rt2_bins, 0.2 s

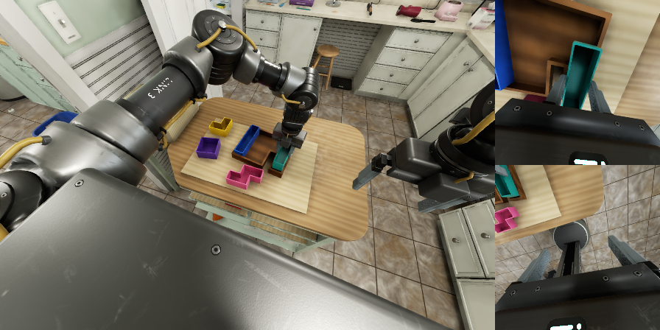R 342 -181 327, 0 0 -100, 0 -100 0, 110. L 556 50 87, 0 0 -100, -7 -100 0, 42. Base. Head 23 57. Camera 115 27 633, 50 21 -84, 39 -92 0

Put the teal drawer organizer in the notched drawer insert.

0 128 128 128 128 128 128 0 127 128 116 128 128 128 165 128 128 128 128 128
